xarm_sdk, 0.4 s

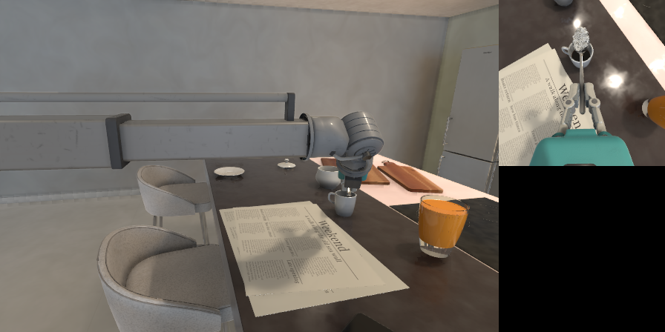R 696 894 111, -27 63 -73, 91 42 2, 7. Camera 933 260 339, -63 73 -27, 75 66 1
arm.set_servo_cartesian([696.3, 894.1, 111.2, 178.2, -43.4, 116.1])
arm.set_gripper_position(86)

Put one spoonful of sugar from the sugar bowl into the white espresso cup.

arm.set_servo_cartesian([698.5, 896.4, 100.7, 165.2, -36.0, 125.5])
arm.set_gripper_position(0)
